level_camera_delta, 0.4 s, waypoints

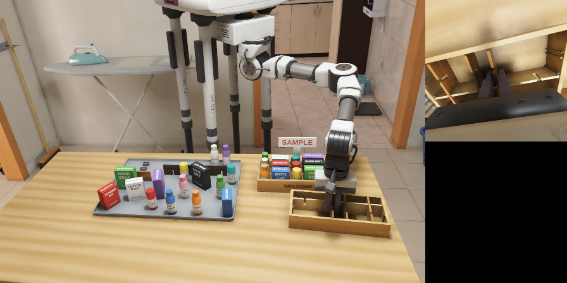R 305 720 837, 0 100 -1, -97 0 23, 13. Base. Camera 759, -4 49 87, 100 7 0

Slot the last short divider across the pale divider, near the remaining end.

R493464503500502500500 B500500500
